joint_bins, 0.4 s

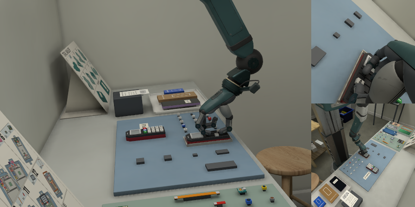R joints -9 94 112 -63 6, 385 69 831, 0 6 -100, 100 8 0, 12, tips 18 28 107, 18 66 107, 6 43 72. Torso joints 951. Camera 462 1191 1249, 8 -96 -26, -99 -5 -9

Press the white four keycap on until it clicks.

128 125 132 127 127 30 128 128 128 128 128 128 128 128 129 128
